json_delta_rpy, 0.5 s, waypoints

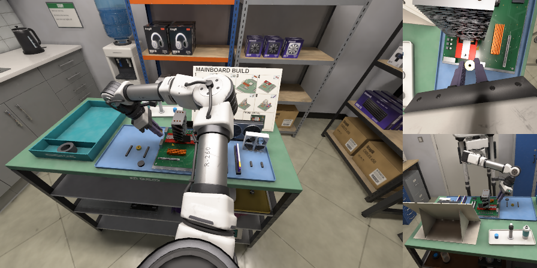R 779 62 88, 2 -49 -87, -100 -6 1, 21. Base. Head -11 43. Camera 251 -16 540, 72 -14 -68, -20 -98 0

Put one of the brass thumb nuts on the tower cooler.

{"arm": {"position": {"x": 14.8, "y": -28.9, "z": -14.7}, "rotation": {"roll": -0.4, "pitch": 0.1, "yaw": -4.7}, "grip": 0.16}, "base": {"forward": -0.2, "left": 0.0, "turn_left": 0.0}}
